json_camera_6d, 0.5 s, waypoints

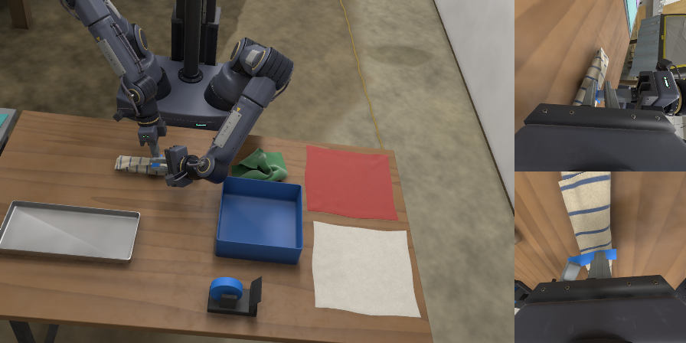R -304 -45 1650, 9 82 57, 2 -57 82, 0. L -299 -21 1605, -80 -7 59, -14 -94 -30, 14. Base. Camera 1248, 12 -68 -73
{"right": {"position": [-0.304, -0.045, 1.650], "rotation": [-0.996, 0.058, 0.068, 0.023, -0.571, 0.820], "gripper": 0.000}, "left": {"position": [-0.299, -0.021, 1.605], "rotation": [-0.580, 0.321, -0.748, -0.140, -0.945, -0.297], "gripper": 0.014}, "base": [0.000, 0.000, 0.000]}

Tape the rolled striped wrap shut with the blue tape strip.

{"right": {"position": [-0.304, -0.044, 1.650], "rotation": [-0.996, 0.057, 0.068, 0.023, -0.572, 0.820], "gripper": 0.000}, "left": {"position": [-0.287, -0.014, 1.595], "rotation": [-0.581, 0.322, -0.748, -0.140, -0.944, -0.298], "gripper": 0.017}, "base": [0.000, 0.000, 0.001]}
